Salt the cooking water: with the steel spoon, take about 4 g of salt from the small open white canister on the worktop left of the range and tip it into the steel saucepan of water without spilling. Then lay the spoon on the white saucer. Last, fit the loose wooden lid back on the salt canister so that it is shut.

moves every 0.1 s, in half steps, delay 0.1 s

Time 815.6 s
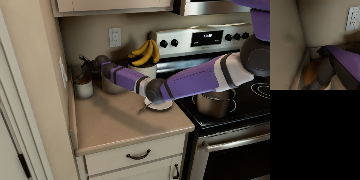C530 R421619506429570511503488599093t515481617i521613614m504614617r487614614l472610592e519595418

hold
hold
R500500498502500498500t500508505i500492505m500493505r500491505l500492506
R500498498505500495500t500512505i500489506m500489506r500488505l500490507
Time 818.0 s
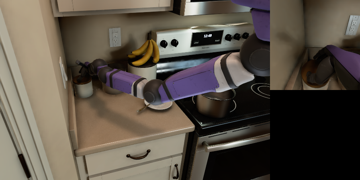C530 R422622506437575520502476597051t519516621i521581623m504582623r488582619l472584606e517595415

Rt494493501
Rt492493501r499500501
Rt494498501m500499500
Rt495504500i500497500m500498500
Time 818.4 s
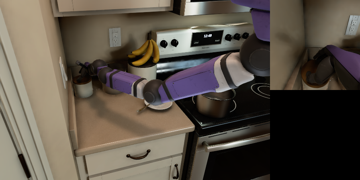C530 R422622506437575520502476597050t520516621i521581623m504582623r488582619l472584606e517595415

Rt496510499i500494500m500496500
Rt496510499i500493500
R499528496t495507500i500497500m500499500r499499500
R499518496492498501500t495492502i500508499m500508500r498506500l499507498
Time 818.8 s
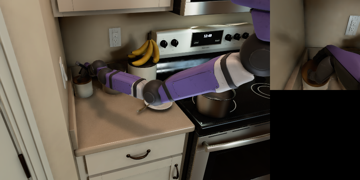C530 R421623506437575521502475597037t520525620i521576623m504579623r489584619l472584606e517595415

R498508498486498502500t496471502i500526495m500524498r498520498l499517493
R498496500481498503500t496459498i500530493m500531496r498526496l499524487
R498486500481498505500t499457495i500528491m500523496l500518489
R498488498t497465490m500515496r500512497
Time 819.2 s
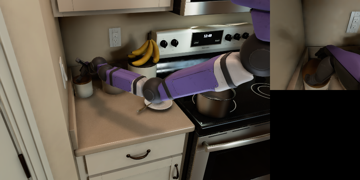C530 R421622505436576513502484599089t518499622i521602618m504604621r488606617l471604597e516593416

R500492502496500501500t498487495r500506498l500504497
Rt498498499
R500500500t500503501
hold
